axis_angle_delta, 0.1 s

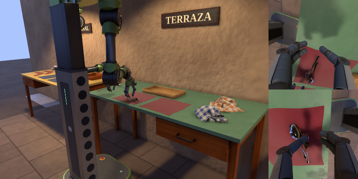R 365 -64 863, 0 0 -100, -100 1 0, 32, tips 0 -25 145, 12 24 147, -12 24 147. L 367 193 873, 0 0 -100, 98 21 0, 32, tips 0 25 146, 12 -24 147, -12 -24 147. Base. Camera -744 -1258 1355, 67 69 -26, 71 -70 -4

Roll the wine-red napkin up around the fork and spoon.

right position: -0.4 -1.2 0.1; rotation: -0.48 0.05 -0.87 0.1; gripper: 3.2; thumb: 0.0 0.0 0.0; index: 0.0 0.1 0.0; middle: 0.0 0.0 0.0
left position: -0.3 -2.1 -0.3; rotation: -0.07 0.01 -1.00 3.5; gripper: 3.2; thumb: 0.0 0.0 0.0; index: 0.0 0.0 0.0; middle: 0.0 0.0 0.0
base: 0.0 0.0 0.0
